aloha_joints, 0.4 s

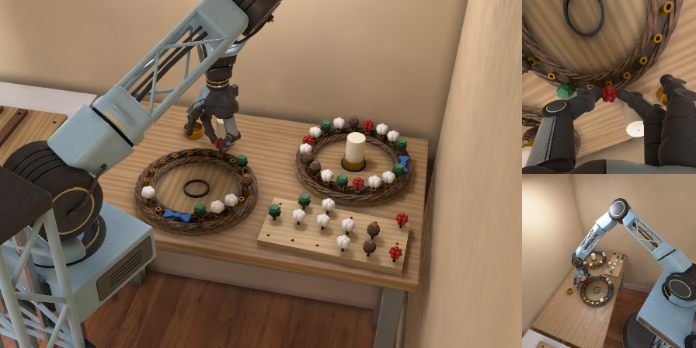R joints 15 61 42 97 -56 45 -24, 731 168 87, 0 0 -100, 21 98 0, 23, tips 0 -24 175, 30 95 176, 0 23 177, -30 95 176. Torso joints 622. Base. Camera -499 -821 1271, 63 44 -64, 57 -82 1
[0.261, 1.068, 0.727, 1.698, -0.971, 0.784, -0.412, 0.15, 0.000, -0.024, 0.175, 0.030, 0.095, 0.176, 0.000, 0.023, 0.177, -0.030, 0.095, 0.176, 0.622, 0.000, 0.000, 0.000]

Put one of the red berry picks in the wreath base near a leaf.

[0.250, 1.087, 0.708, 1.693, -0.984, 0.764, -0.404, 0.17, 0.000, -0.025, 0.175, 0.030, 0.095, 0.176, 0.000, 0.024, 0.177, -0.030, 0.095, 0.176, 0.622, 0.000, 0.000, 0.000]
